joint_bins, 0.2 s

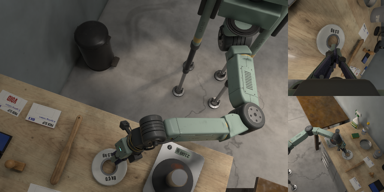R joints -22 95 67 84 97 81 76, 843 -278 995, 38 -41 -83, 55 -62 56, 0. Torso joints 592. Camera 898 -144 1883, -33 -13 -94, -34 94 -1

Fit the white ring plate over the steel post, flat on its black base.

132 123 132 115 134 117 132 1 128
